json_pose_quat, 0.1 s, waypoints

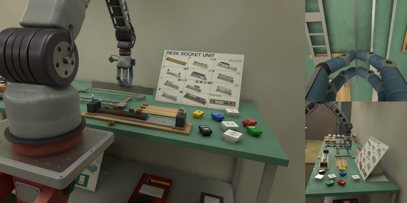R 861 59 90, 1 1 -100, 100 0 1, 0, tips 18 -6 145, 18 7 146, -18 7 145, -18 -6 145. Base. Camera -65 -368 322, 91 27 -30, 30 -95 4
{"arm": {"position": [0.861, 0.059, 0.090], "rotation": [0.000, 0.706, 0.709, 0.006], "gripper": 0.000, "thumb": [0.018, -0.006, 0.145], "index": [0.018, 0.007, 0.146], "middle": [-0.018, 0.007, 0.145], "ring": [-0.018, -0.006, 0.145]}, "base": [0.000, 0.000, 0.000]}

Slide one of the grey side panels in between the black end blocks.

{"arm": {"position": [0.764, -0.020, 0.101], "rotation": [0.003, 0.706, 0.709, 0.000], "thumb": [0.018, 0.009, 0.137], "index": [0.018, -0.016, 0.132], "middle": [-0.018, -0.016, 0.132], "ring": [-0.018, 0.018, 0.132]}}
